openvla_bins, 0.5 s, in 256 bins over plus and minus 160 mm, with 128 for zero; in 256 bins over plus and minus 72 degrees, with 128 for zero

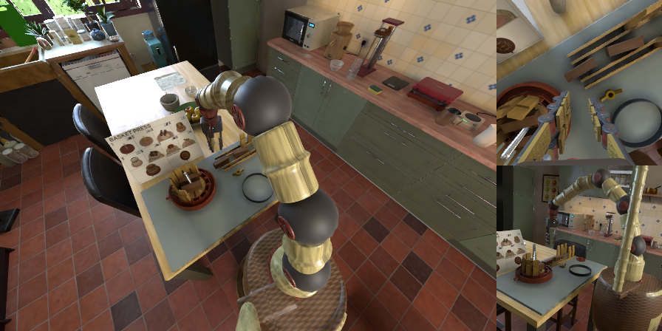R -165 -98 892, -1 57 82, 99 -12 10, 30. Base. Camera 911, 0 -57 -82

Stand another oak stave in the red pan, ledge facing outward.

175 74 172 128 158 171 58 128 128 128
